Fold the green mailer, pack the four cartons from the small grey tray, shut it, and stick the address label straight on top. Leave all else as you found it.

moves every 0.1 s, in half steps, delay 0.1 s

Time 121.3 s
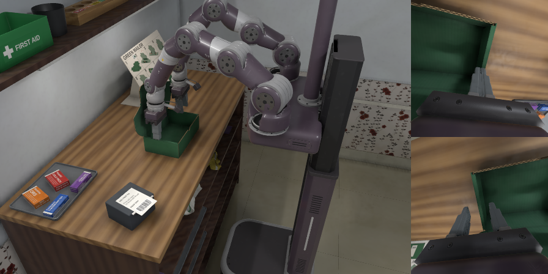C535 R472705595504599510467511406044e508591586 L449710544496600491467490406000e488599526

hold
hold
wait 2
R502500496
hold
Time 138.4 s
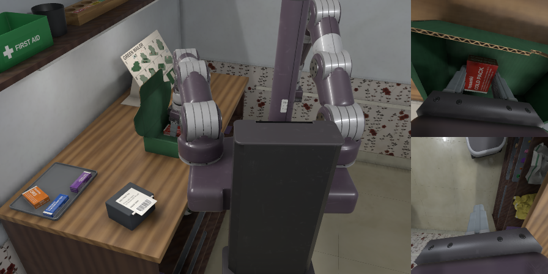C535 R578688548500600500400500504000e583575505 L465726579483598506468500405055e483620526

hold
hold
L502496496500500500514
hold
hold
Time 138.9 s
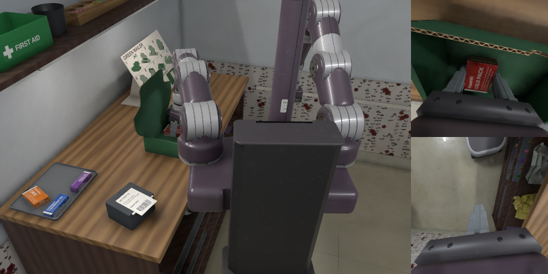C535 R578688548500600500400500504000e583576505 L465726578483598506468500405069e482620526

hold
L501478498
L501428498
L500392479500502500500
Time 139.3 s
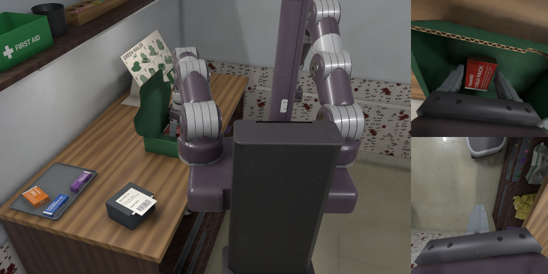C535 R578688548500600500400500504000e583576506 L465723578483598506468500405069e483619526

L496404435500508500500
L487432396500510500500
L467452378497510501500
L449462378497510501500
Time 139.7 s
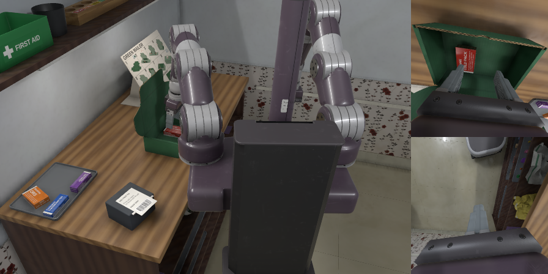C535 R578688548500600500400500504000e583576506 L463705564484598508463501407069e482597517

L437468380498510499500
L430472384496508498500
L425476385496508500500
L421478388497508501504
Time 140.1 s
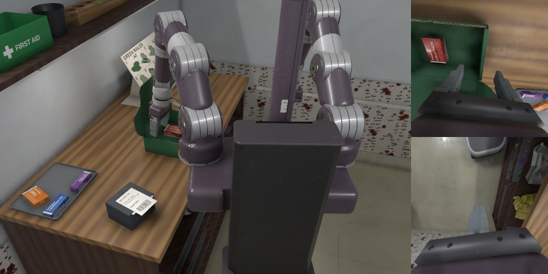C535 R578688548500600500400500504000e583576506 L450699540485598509456501410069e474584504

L417482388497508501500
L414484393497506501500
L410486396499506502500
L407488398499508502500
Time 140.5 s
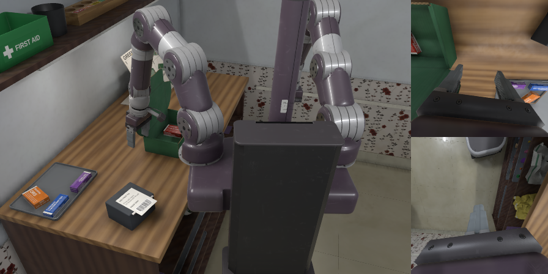C535 R578688548500600500400500504000e583576506 L432696518485598509451501413073e462577491

L403490401497508501500
L397492404497506501500
L395496408499506502500
L392500409499508502500
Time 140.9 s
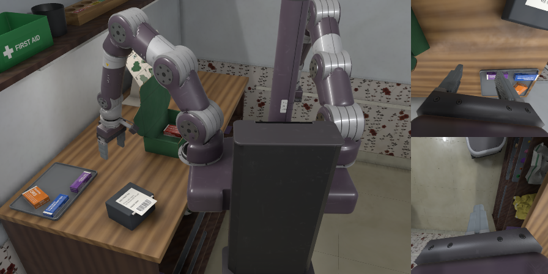C535 R578688548500600500400500504000e583576506 L411694499486598510447501415073e449576479

L391504415499508502500
L388508420498506504500
L383514426496506503500
L380520436497508501500
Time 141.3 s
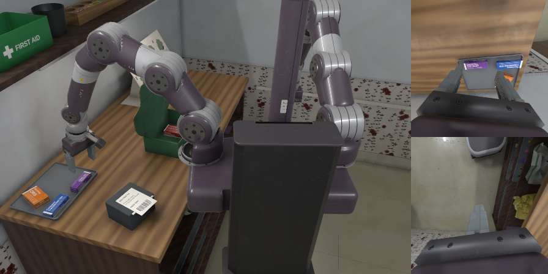C535 R578688548500600500400500504000e583576506 L388696483486598511442501419073e438581467

L377526446499508502500
L374534456501508503500
L373542471500508504500
L391540483498506504500
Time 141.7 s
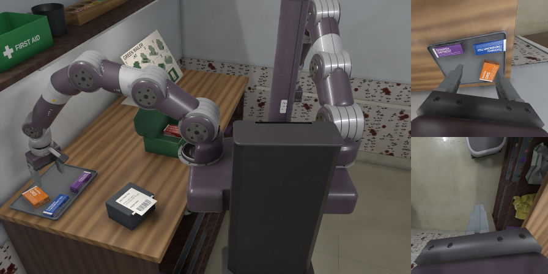C535 R578688548500600500400500504000e583576506 L362702473488599512437501422073e424598460

L441522491
hold
hold
hold
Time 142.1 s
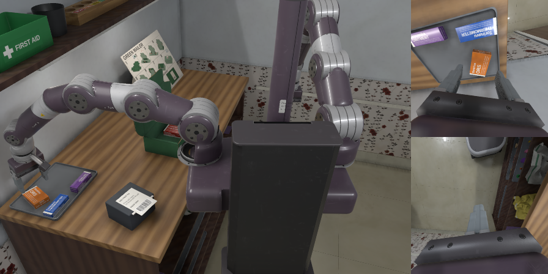C535 R578688548500600500400500504000e583576506 L351706472487599511435500424073e418613458

hold
hold
L492532502500500500503
L486564506
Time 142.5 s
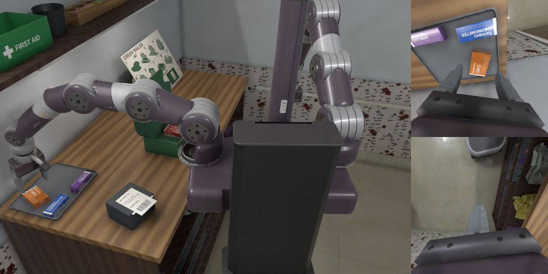C535 R578688548500600500400500504000e583576506 L351707472486598511435500424073e418613458

L486582509
L489574508
L494554506
L496526503501498503500
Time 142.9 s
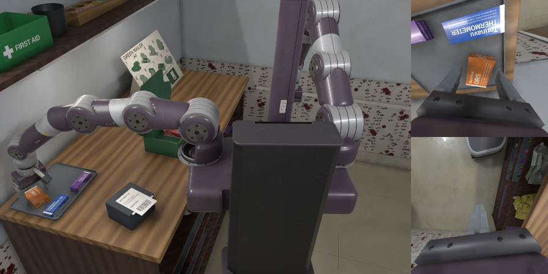C535 R578688548500600500400500504000e583576506 L348723474487599511435500424076e416630460

L500508500
hold
hold
L501498498500500500460
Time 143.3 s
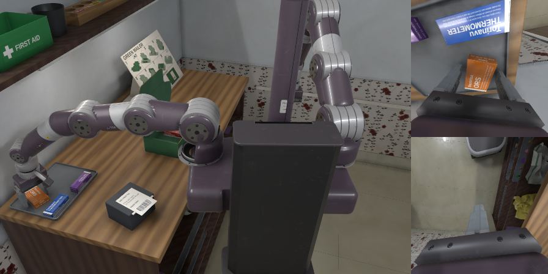C535 R578688548500600500400500504000e583576506 L348725474487598511436500423076e416634460

L501498498500500500460
L503496499502500501460
L504496497502500501490
L504496497500500500490
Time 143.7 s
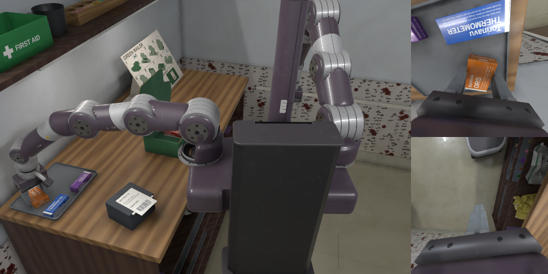C535 R578688548500600500400500504000e583576506 L348725474486598511436500423053e416634460

L503498499500500500490
hold
hold
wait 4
L504496497
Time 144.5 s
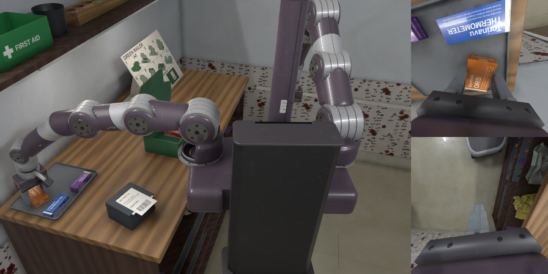C535 R578688548500600500400500504000e583576506 L348725474486598511436500423053e416634460

hold
hold
hold
L503486499
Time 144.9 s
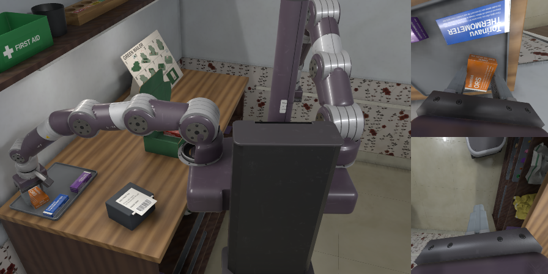C535 R578688548500600500400500504000e583576506 L348725474486598511436500423053e416634460

L507468499
L529440502
L557420503500498500500
L594426511500494500500
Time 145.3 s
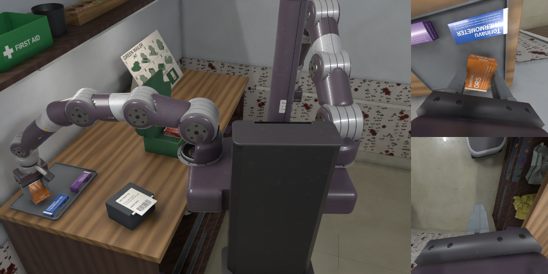C535 R578688548500600500400500504000e583576506 L351717475485598511436500423053e416625460

L621446519499494497500
L633460527500494496500
Re500500500 L629462535500494496500e551408527
L626462540499492497500
